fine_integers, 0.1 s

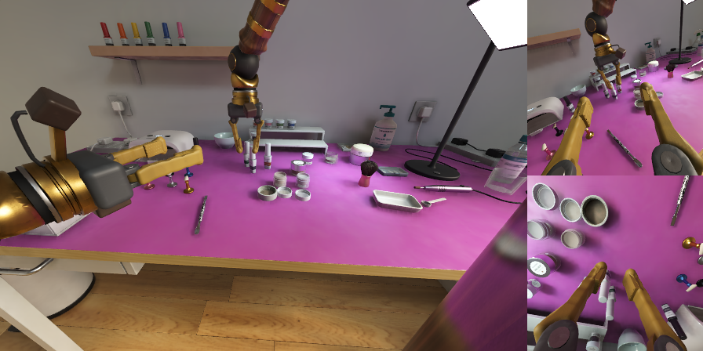R 553 -358 115, -1 -1 -100, 71 70 -1, 28. L 457 -136 182, 31 -95 0, -95 -31 0, 76. Camera 157 -61 283, 65 -60 -47, -67 -74 1
55320,-35777,11478,-12083,-28964,134,2772,45681,-13646,18165,14372,-10418,14372,7609

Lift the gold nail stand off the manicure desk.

58027,-29027,11479,-9659,-29884,-18,2772,45601,-13730,18268,14374,-10416,14386,7609
